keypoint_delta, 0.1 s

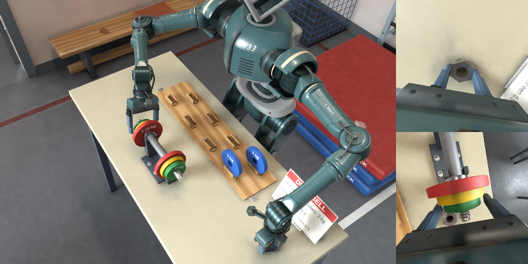R -206 1089 948, -4 92 -38, -81 -26 -53, 96. L 234 1178 514, 0 100 0, 79 0 61, 48. Base. Camera 1199, 0 76 65, 100 0 0

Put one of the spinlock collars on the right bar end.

R500498501500501500500501500 L500499499492499496508499508 B500500500
